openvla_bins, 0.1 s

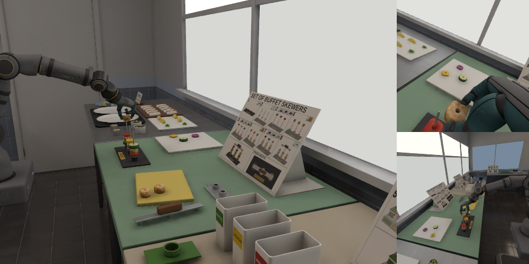R -303 -64 1498, -13 78 62, 94 -9 32, 15, tips 13 19 105, 13 58 105, 5 36 58. Base. Camera 473, -1 -97 -25

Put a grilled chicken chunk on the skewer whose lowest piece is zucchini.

127 128 130 128 128 128 1 128 128 128 128 128 128 128 128 128 128 128 128
